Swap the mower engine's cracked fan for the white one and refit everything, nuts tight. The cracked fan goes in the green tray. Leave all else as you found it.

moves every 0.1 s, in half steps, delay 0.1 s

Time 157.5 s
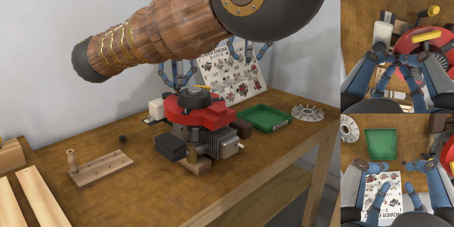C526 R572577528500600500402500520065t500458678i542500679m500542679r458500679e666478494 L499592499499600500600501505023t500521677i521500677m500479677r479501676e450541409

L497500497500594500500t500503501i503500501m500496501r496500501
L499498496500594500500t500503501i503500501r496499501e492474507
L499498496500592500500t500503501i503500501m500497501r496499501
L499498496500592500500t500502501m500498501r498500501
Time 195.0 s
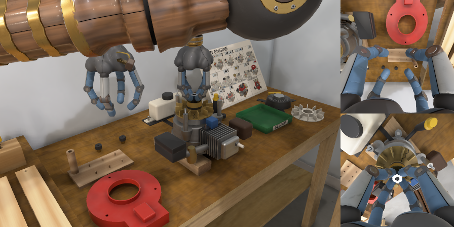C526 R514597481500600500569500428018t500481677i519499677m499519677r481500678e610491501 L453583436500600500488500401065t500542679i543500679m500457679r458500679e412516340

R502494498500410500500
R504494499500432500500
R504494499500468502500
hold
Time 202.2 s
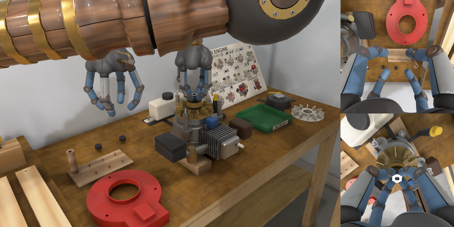C526 R514597481501600500581500441018t500481678i518499679m500519679r481501678e610493501 L453583436500600500488500401065t500542679i543500679m500457679r458500679e412517340

R502496498500416502500e500502500
R502496498500450500500
R502496498500484500500
hold
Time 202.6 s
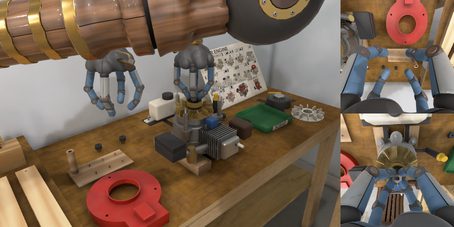C526 R514597481500600500599500485018t500481678i518499679m499519679r481501679e611492501 L453583436500600500488500401065t500542679i543500679m500457679r458500679e412517340

Rm504463472r535495474
Rt500520488i471502481m503471481r528497482
Rt500507497i489501495m501489495r510498495
R502494498500502500500t500499500i501500500m500501500r499500500
Rt500499500m500501500r499500500
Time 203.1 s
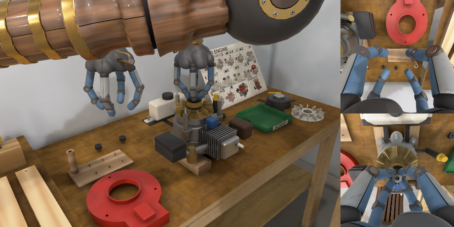C526 R514597481500600500599500485020t500480679i519499680m500520679r480501679e611492501 L453583436500600500487500401065t500542679i543500679m500457679r458500679e412517340

R502496498500508500500t500499499i501500499m500501499r499500499
R502498498500538500500t500498499i501500499m500501499r499500499
R504498499500572500500t500495499i506500499m500505499r495500499e498502500
R504498499500588500500t500494500i508501499m500507500r492499500
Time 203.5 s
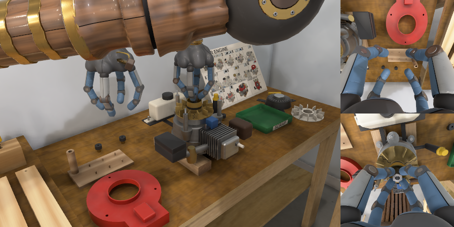C526 R514596480500600500594500465025t500478678i522499679m500522679r478501679e611492501 L453583436500600500488500401065t500542679i543500679m500457679r458500679e412517340

R502498498500590500500i508502499e496500499
R502500498500590500500i504501500m500503500r497499500
R502500498500590500500i500500501e496502501
R502498500500590500500t500499500r501500500
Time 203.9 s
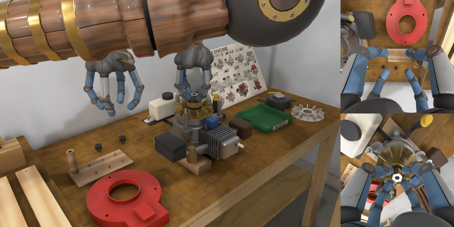C526 R514596480500600500549500413036t500472679i530500678m500528679r471500678e611492501 L453583436500600500487500401065t500542679i543500679m500457679r458500679e412517341

R504498501500590500500i499500500e494500499
R504502499500590500500
R502498498502590500500e494498499
R502498498500590500500e492494498
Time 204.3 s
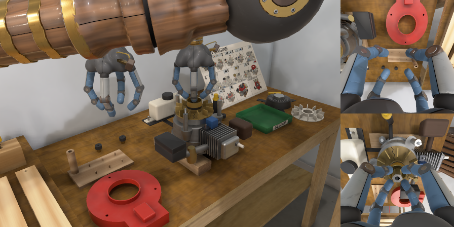C526 R514596481500600500481500402037t500472679i528500679m500528679r472500679e611492501 L453583436500600500488500401065t500542679i543500679m500457679r458500679e412517340

R502498498500590500500
R502498498500590500500e494502499
R502498498500588500500e494498499
R504498499500588500500e494498499
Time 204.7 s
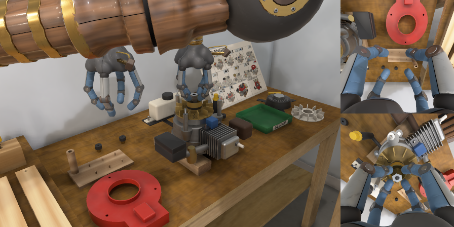C526 R514596480500600500423500437037t500472679i528500679m500528679r472500679e610490501 L453583436500600500488500401065t500542679i543500679m500457679r458500679e412517340

R504498501500590500500
R502498500500590500500e496500499
R502498500500590500500e494496499
R502498498500590500500e494496499
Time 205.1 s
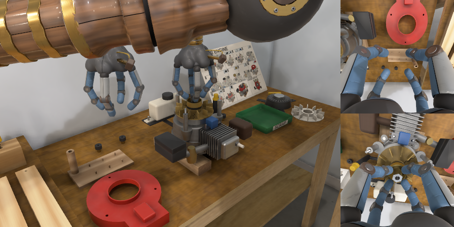C526 R514596481500600500400500501037t500472679i528500679m500528679r472500679e610489500 L453583436500600500488500401065t500542679i543500679m500457679r458500679e412517340

R502500498500590500500
R504500499500590500500e496500499
R504498499500590502500
R502498498502590502500e495492497
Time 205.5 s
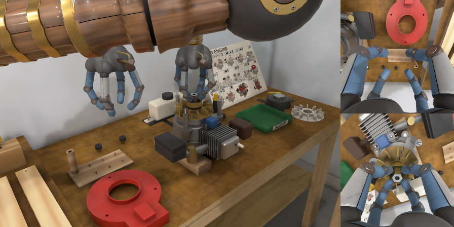C526 R514596481500600500424500565037t500472679i528500679m500528679r472500679e609488500 L453583436500600500488500401065t500542679i543500679m500457679r458500679e412516340

R502500498500590500500
R502498498500588500500e494498499
R502496500500588500500e494494499
R504498499500590500500
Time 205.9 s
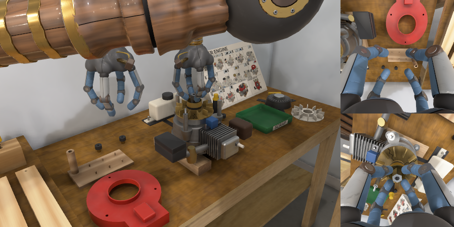C526 R514596481500600500483500598037t500472679i528500679m500528679r472500679e608486500 L453583436500600500488500401065t500542679i543500679m500457679r458500679e412517340

R504500499500590500500e494498499
R502500498500590500500
R502498498500584500500t500502500i497500500m500498500r502500500e493492496
R502498498500550502500t500508500i492500500m500492500r508500500
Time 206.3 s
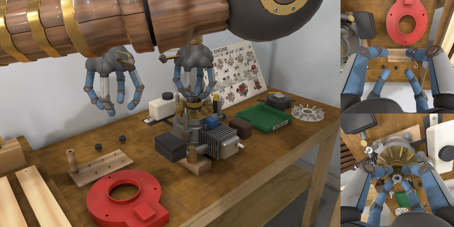C526 R514597480501600500550500587037t500472679i528500679m500528679r472500679e608484499 L453583436500600500488500401065t500542679i543500679m500457679r458500679e412516340

R502496498t500511500i488500500m500488500r511500500
Rt500511500i489500500m500489500r511500500
R504498499500492500500t500505497i490500495m500491495r509500495
R504500499500460500500t500514490i478500485m501478485r521500486
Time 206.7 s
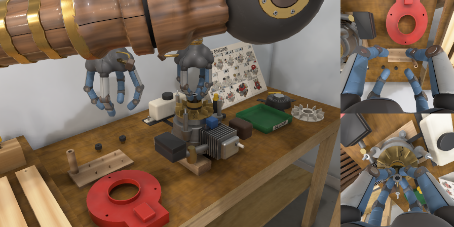C526 R514596480500600500561500579021t500480680i520500681m499521681r479500680e608483499 L453583436500600500488500401065t500542679i543500679m500457679r458500679e412517340

R502502500500426500500t500523483i466500474m501466474r533500475e496512501
R502498498502412500500t500524484i465500474m501466475r533500476
R502496498502410500500t500523485i466501476
R502496498500410500500e498512502
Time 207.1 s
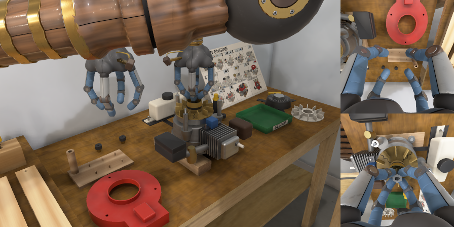C526 R514597480500600500511500599018t500481677i519499678m499519678r481501677e608484499 L453583436500600500487500401065t500542679i543500679m500457679r458500679e412517341

R504496501500410500500
R502496498500410500500r533499477e500512502
R502496498500410500500
R502496500500410500500e502512502
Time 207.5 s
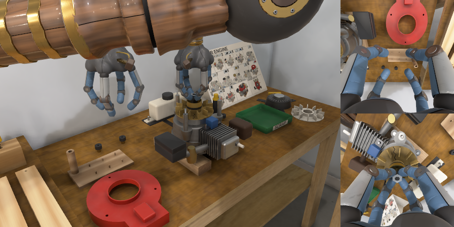C526 R514597480500600500444500583018t500481677i519499678m499519678r481501677e609486500 L453583436500600500488500401065t500542679i543500679m500457679r458500679e412517340

R502496498500410500500e496504499
R502496498500410500500
R502496498500410500500e503512503
R502496498500410500500e502510502
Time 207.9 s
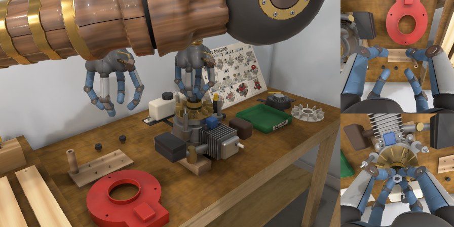C526 R514597480500600500404500528018t500481677i519499678m499519678r481500677e609488500 L453583436500600500487500401065t500542679i543500679m500457679r458500679e412517340

R502496498500410500500e498504500
R502496498500410500500
R502496498500410500500e500510502
R502496498500410502500i467502476m502467476r533498477
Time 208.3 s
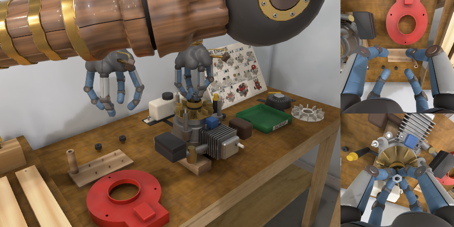C526 R514597480500600500409500460018t500481677i519499678m499519678r481500677e610489500 L453583436500600500487500401065t500542679i543500679m500457679r458500679e412517340

R502496498500410502500e500504500
R502496498500410500500
R502496498500410500500e496504499
R502496498500410500500
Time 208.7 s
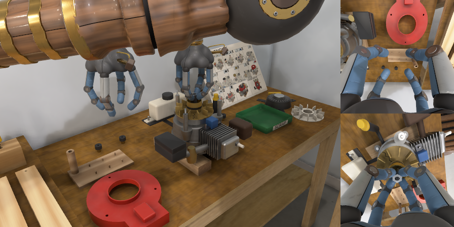C526 R514597481500600500456500410018t500481677i519499678m499519678r481500677e610491501 L453583436500600500488500401065t500542679i543500679m500457679r458500679e412517340

R502496498502410500500
R502496498500410500500e500510502
R502496498500410500500e496502499
R502496498500410500500
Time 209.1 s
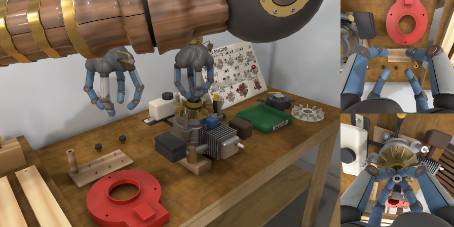C526 R514597481500600500524500403018t500481677i519500678m499519678r481500677e610492501 L453583436500600500488500401065t500542679i543500679m500457679r458500679e412517340

R502494498500410500500e498504500
R502496498500410500500
R502496498500410500500e500508502
R504494499500410500500e500502500
